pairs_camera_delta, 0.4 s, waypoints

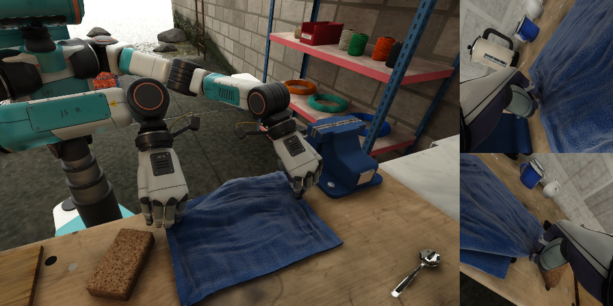R -106 125 455, -9 86 50, 43 48 -76, 0, tips 13 39 122, 21 48 119, 2 51 125, -12 48 119, -28 50 106. L 156 89 554, 25 78 57, -35 -48 80, 0, tips 14 -46 119, 22 -51 120, 4 -46 123, -13 -48 119, -28 -50 106. Camera 566, 2 -81 -58

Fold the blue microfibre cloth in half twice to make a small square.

R: position x=+2 y=+0 z=+0 rotation rx=-0.1 ry=-0.2 rz=-0.2 thumb thumb_x=+8 thumb_y=+39 thumb_z=-25 index index_x=-3 index_y=-18 index_z=-10 middle middle_x=+4 middle_y=-14 middle_z=-7 ring ring_x=+0 ring_y=+1 ring_z=+0 little little_x=+0 little_y=+0 little_z=+0 | L: position x=+0 y=-5 z=-3 rotation rx=+0.1 ry=-0.1 rz=+0.1 thumb thumb_x=+7 thumb_y=-32 thumb_z=-21 index index_x=-3 index_y=+20 index_z=-11 middle middle_x=+2 middle_y=+10 middle_z=-6 ring ring_x=+0 ring_y=-1 ring_z=+0 little little_x=+0 little_y=-1 little_z=+0
